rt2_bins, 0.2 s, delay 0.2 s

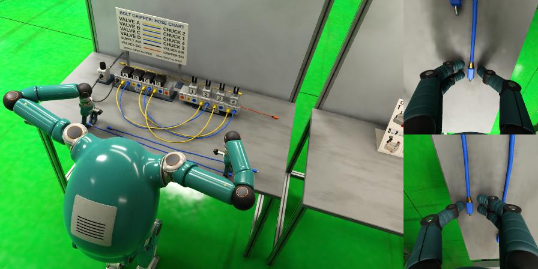R 282 -445 17, -1 -7 -100, 100 -8 0, 23, tips 0 -20 146, 12 19 146, -12 20 147. L 336 332 17, 1 6 -100, -100 6 -1, 22, tips 0 20 145, 12 -19 146, -12 -19 147. Base. Camera -708 -496 1293, 67 14 -73, 29 -95 8

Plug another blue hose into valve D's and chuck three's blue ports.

0 128 128 128 128 128 128 230 128 133 128 128 125 128 128 123 128 128 128 128 128 128 128 229 128 124 128 128 132 128 128 132 128 128 128 128
